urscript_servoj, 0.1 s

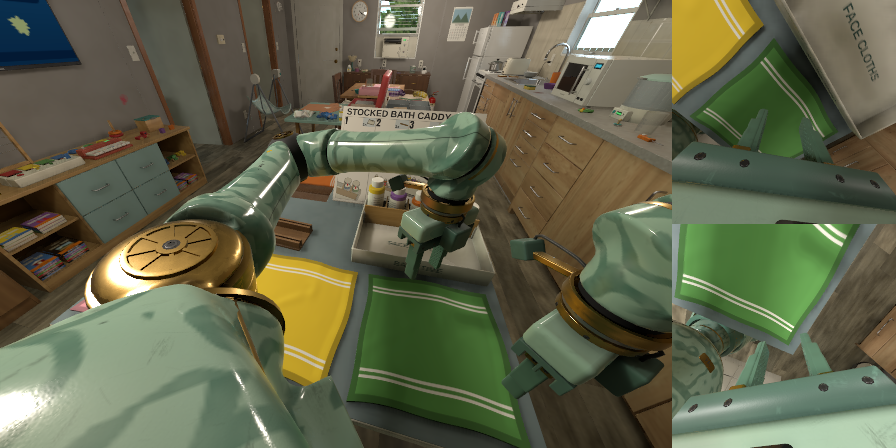R joints 108 2 -87 96 -119 113 -30, 405 68 111, -1 0 -100, 100 -4 -1, 45. L joints 95 60 -71 125 142 -129 19, 416 259 114, 0 0 -100, 100 -3 0, 45. Torso joints 257. Base. Head 62 38. Camera 141 77 434, 37 70 -61, 88 -47 0
servoj([1.8849, 0.0277, -1.5179, 1.6713, -2.0839, 1.9697, -0.5255]) # right
rq_move(151) # right
servoj([1.6627, 1.0525, -1.2453, 2.1773, 2.4701, -2.2508, 0.3292]) # left
rq_move(150) # left
set_torso([0.257])
set_base([0.000, 0.000, 0.0000])
set_head([1.0837, 0.6616])

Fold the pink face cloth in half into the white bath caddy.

servoj([1.8856, 0.0257, -1.5178, 1.6718, -2.0842, 1.9703, -0.5242]) # right
servoj([1.6626, 1.0551, -1.2442, 2.1801, 2.4702, -2.2503, 0.3284]) # left
set_base([-0.001, 0.000, 0.0047])
set_head([1.0827, 0.6617])
